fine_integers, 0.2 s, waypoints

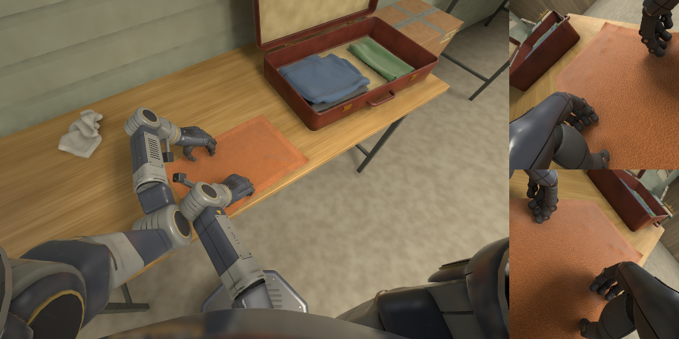R 392 67 817, 0 0 -100, 83 -56 0, 46, tips 15 19 124, 21 79 125, 4 81 125, -13 78 122, -27 79 109. L 545 184 816, 1 -1 -100, -43 90 -1, 46, tips 15 -18 124, 21 -78 125, 4 -80 125, -13 -77 122, -27 -78 109. Base. Head 0 60. Camera 98 1 1501, 50 0 -87, 0 -100 0
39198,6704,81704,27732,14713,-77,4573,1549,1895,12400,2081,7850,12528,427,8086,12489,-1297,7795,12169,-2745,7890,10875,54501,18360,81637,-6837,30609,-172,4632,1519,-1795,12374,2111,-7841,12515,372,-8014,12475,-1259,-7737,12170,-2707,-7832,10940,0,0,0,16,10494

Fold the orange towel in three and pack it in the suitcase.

39221,6687,81548,27690,14860,-105,1457,1615,3696,12093,2073,6402,12342,432,6933,12400,-1296,6806,12171,-2748,7055,10875,54424,18411,81258,-6932,30619,-195,1408,1643,-3712,12101,2018,-6376,12308,375,-6909,12383,-1258,-6802,12173,-2705,-6963,10939,-14,31,-7,15,10489
